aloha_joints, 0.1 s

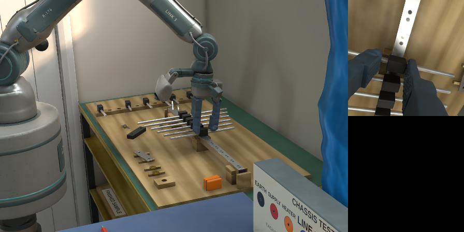R joints 15 43 93 -4 49 -109, 580 -155 87, -12 -2 -99, -99 -12 12, 37. Torso joints 147. Base. Camera 177 -1748 707, 19 92 -33, 97 -22 -5
[0.253, 0.759, 1.627, -0.065, 0.861, -1.897, 0.41, 0.147, 0.000, 0.000, 0.000]

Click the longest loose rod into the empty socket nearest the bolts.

[0.229, 0.722, 1.631, -0.062, 0.890, -1.921, 0.41, 0.147, 0.000, 0.000, 0.000]
